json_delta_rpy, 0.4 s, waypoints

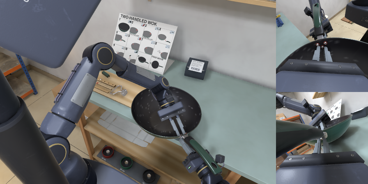R 424 -129 55, 54 84 7, 81 -50 -29, 7. L 447 -105 67, -45 -72 -54, -68 66 -31, 13. Base. Camera -70 -199 746, 64 38 -67, 51 -86 0

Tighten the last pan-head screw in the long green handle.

{"right": {"position": {"x": 0.5, "y": 0.7, "z": 0.2}, "rotation": {"roll": 0.0, "pitch": 0.1, "yaw": 0.2}, "grip": 0.04}, "left": {"position": {"x": -1.2, "y": 3.2, "z": 0.5}, "rotation": {"roll": 28.6, "pitch": 25.7, "yaw": 21.4}, "grip": 0.08}, "base": {"forward": 0.0, "left": 0.1, "turn_left": 0.0}}
